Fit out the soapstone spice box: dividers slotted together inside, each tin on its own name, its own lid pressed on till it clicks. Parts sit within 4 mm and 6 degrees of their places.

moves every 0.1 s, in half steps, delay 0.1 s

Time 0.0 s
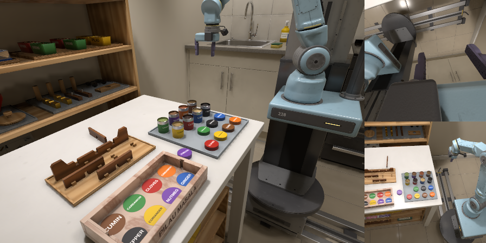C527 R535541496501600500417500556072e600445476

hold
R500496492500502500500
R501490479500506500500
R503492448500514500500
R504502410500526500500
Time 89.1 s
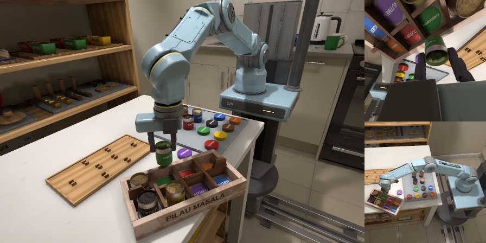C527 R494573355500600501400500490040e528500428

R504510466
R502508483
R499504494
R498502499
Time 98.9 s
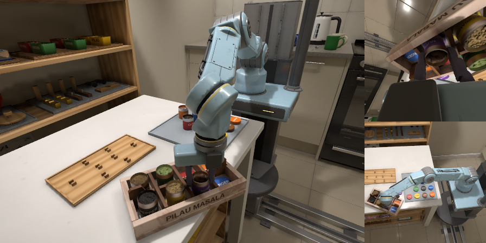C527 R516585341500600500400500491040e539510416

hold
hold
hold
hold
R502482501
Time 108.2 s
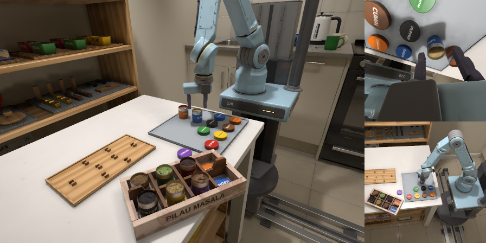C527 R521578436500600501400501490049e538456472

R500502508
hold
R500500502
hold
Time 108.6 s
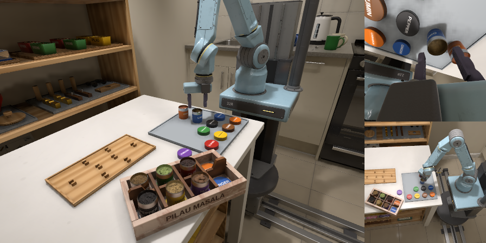C527 R521579440501600501400501490049e538455473

hold
R500502498
R498512499498500500500
R498522500
R498530500499500502500
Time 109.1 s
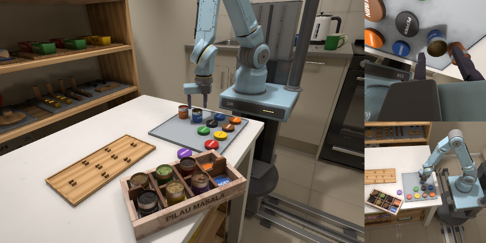C527 R521581440500600500400500490049e538456472

R496530499
R496522499
R496512501500500500460
R498504500500500500460
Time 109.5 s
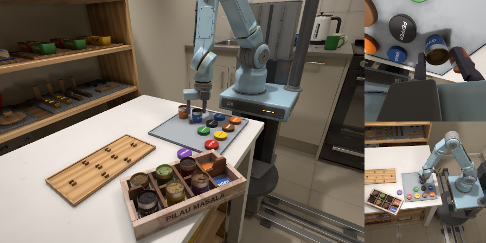C527 R520586439500600500400500490049e535459467

R500500500500500500460
hold
hold
hold
hold
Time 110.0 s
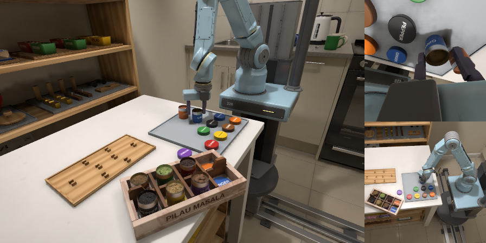C527 R520586439500600500400500490047e535459467

R500500500500500500460
R500500500500500500490
R500500500500500500490
R500500500500500500490
R500498500
R500492500
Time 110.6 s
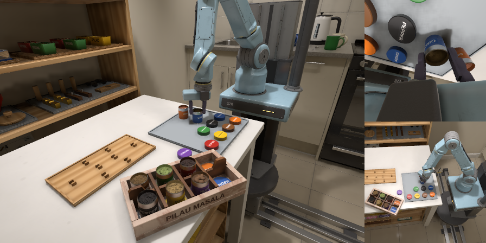C527 R520586439500600500400500490040e535459467

R500478500
R500462500
R500430498
R500400494
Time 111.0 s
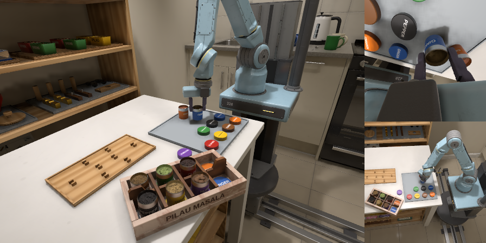C527 R520582439499600500400499490040e537457471

R503384479
R505380455
R509386428
R510404409
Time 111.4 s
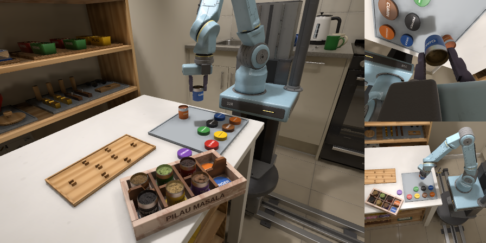C527 R521558434499600500400499490040e551447482

R512426390e493510471
R512442375500500498500
R513464369
R514480367
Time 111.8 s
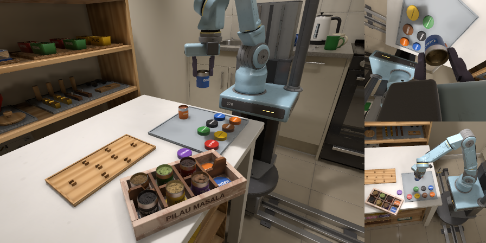C527 R523540412500600500400500490040e551448477

R516498364
R514514367
R514532367
R512548375
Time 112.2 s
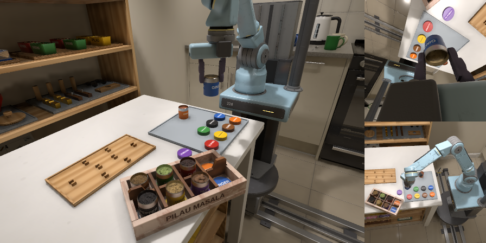C527 R527539382500600500400500490040e544459457

R513568386
R511586396
R508600418
R504600443
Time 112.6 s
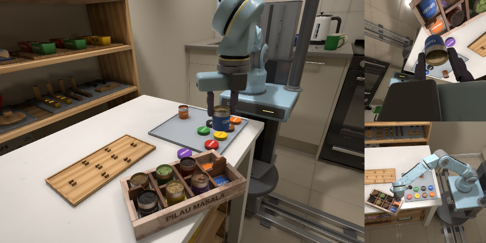C527 R530553357500600501400500490040e542478434

R502586467
R500564484
R499538494
R498524499
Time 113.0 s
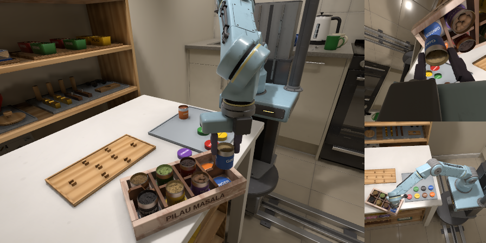C527 R531571348500600500400500490040e542491424

R500516500
R500512500
R500508500
R498504500
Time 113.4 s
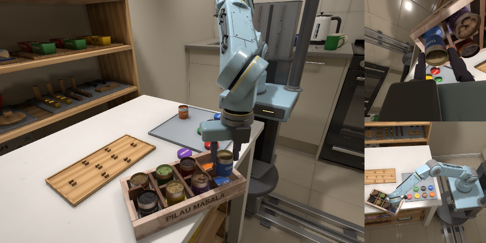C527 R530575348500600500400500490040e541493423

R498502500
hold
hold
hold
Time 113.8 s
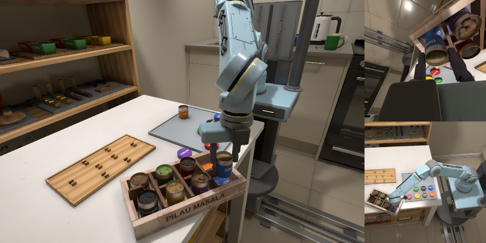C527 R530575348500600500400500490040e541493423

R500516500
R500534500
R500544500501500498500
R500542500e486526493
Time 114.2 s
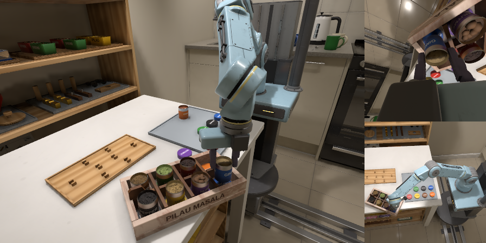C527 R530580348500600500400500490040e540495422

R500530502500500500500
R498516500500500500510
R500508500500500500506
hold
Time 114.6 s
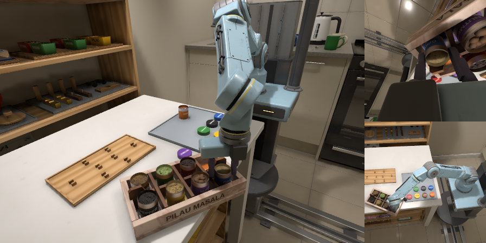C527 R530586348501600500400501490048e539499421

hold
hold
hold
R502482501
R504462507
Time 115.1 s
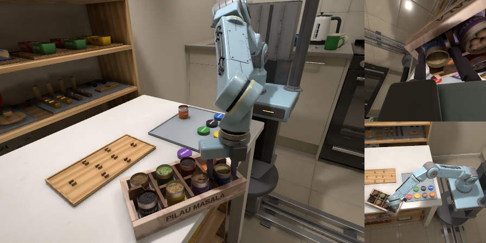C527 R530586348501600500400501491046e539499421

R496440534
R485432565
R476442601
R473462624502500500503
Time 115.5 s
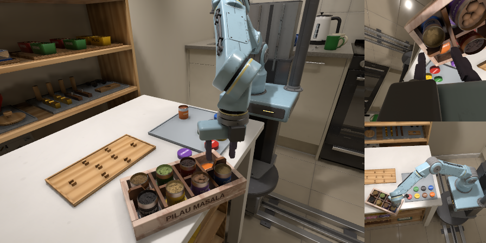C527 R529575356500600500400500491046e538487429

R468476638
R469486640
R469498640
R467504642500500500500
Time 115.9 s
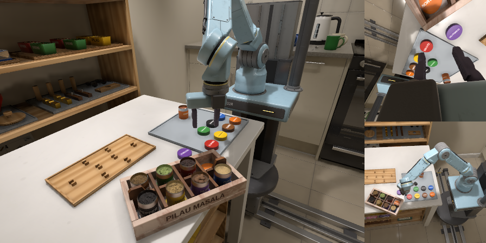C527 R523569384500600500400500491049e535470449

R468508638e489458589
R469512640
R469516640
R468520638
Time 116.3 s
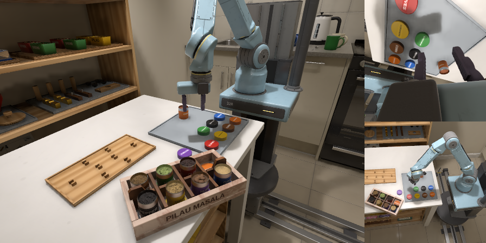C527 R516570415500600500400500491049e533460469

R470524629
R475528613
R481526581
R488520552
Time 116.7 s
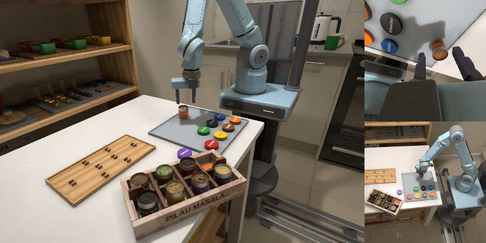C527 R509575442501600500400501491049e531457483

R494514524
R498508509
R499506502
hold
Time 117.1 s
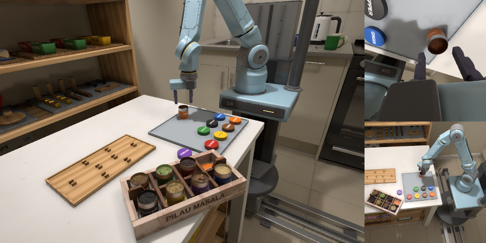C527 R508579449501600500400501490049e529457485

hold
hold
hold
R498512499
R497524497500500502500
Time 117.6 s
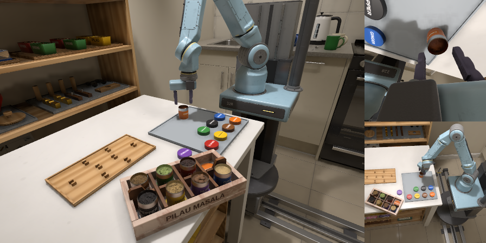C527 R508579449501600500400501491049e529457485

R495532497
R496530499
R496522499498500500500
R498512499498500500460
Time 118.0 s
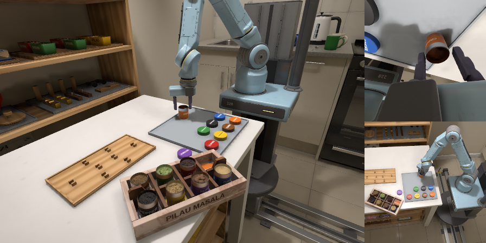C527 R507586449500600500400500490049e526461481

R498504500500500500460
R498500500500500500460
R500500500500500500490
R500500500500500500490
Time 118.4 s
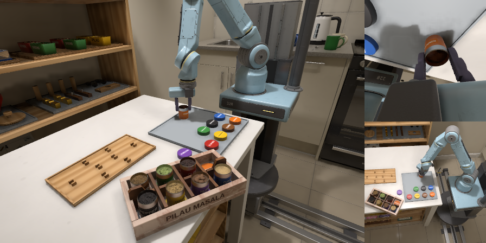C527 R506586449500600500400500490040e525462480

R500496500500500500490
R500492498
R502484491
R504478476
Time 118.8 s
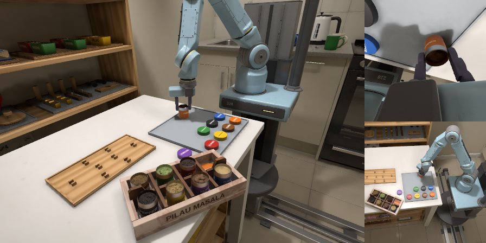C527 R506585449500600500400500491040e525461481

R511472444
R517470409
R523470385
R526474374
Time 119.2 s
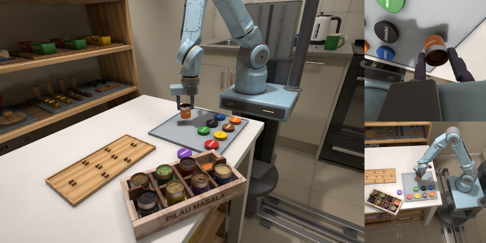C527 R509579434500600500400500490040e528460477

R525478370
R525482370
R525484368e503534431
R526486366
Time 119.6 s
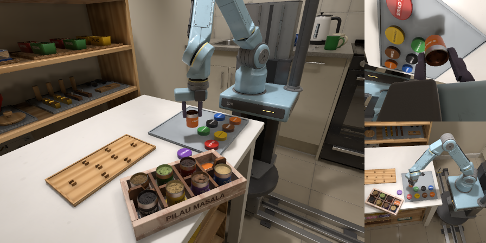C527 R515575406500600500400500490040e531464463

R525490368
R526494372
R524500381
R520504396
